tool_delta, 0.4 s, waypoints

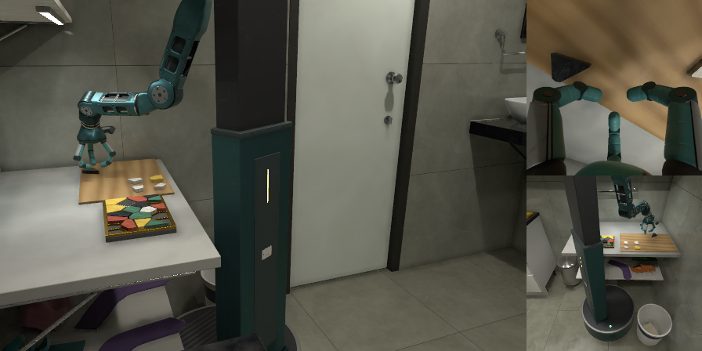R -591 419 1456, 1 100 -1, 50 -2 -87, 40, tips 0 -28 136, 25 14 137, -25 14 137. Base. Camera 470, 0 29 96, 100 -1 0

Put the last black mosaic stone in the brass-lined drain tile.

R495421507502500457499t500500500i500500500m500500500 B500500500
